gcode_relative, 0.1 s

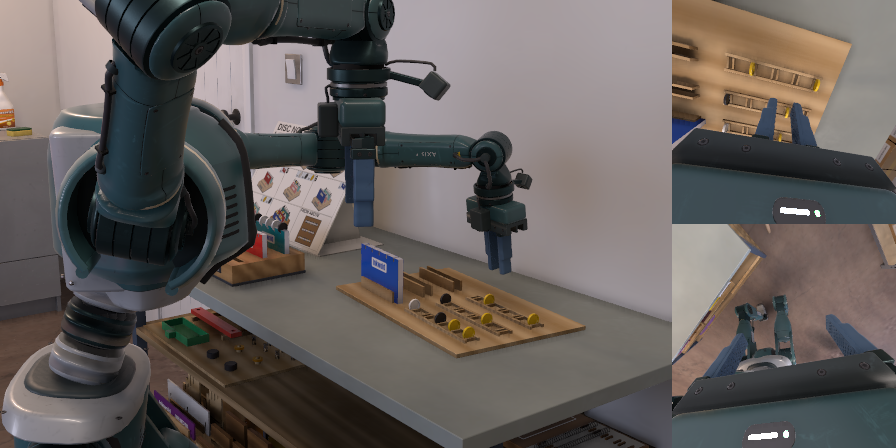R 290 -200 339, 0 0 -100, 0 -100 0, 110. L 590 317 111, 13 8 -99, 42 -91 -1, 20. Base. Camera 203 -1163 546, 6 97 -23, 100 -6 0

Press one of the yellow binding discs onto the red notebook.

T2 G91 G1 X15.8 Y-13.3 Z-12.4 A0.1 B-0.3 C-0.3 S20.5
